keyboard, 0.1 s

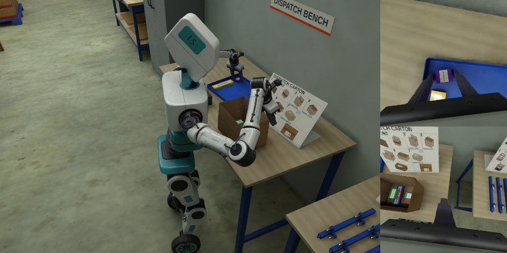R 361 873 1071, 39 91 16, 38 0 -92, 0. L 334 1190 2013, 24 94 24, 72 0 -69, 67. Base. Camera 2074, -2 64 77, 100 3 0

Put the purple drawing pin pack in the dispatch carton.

L> e1 x40
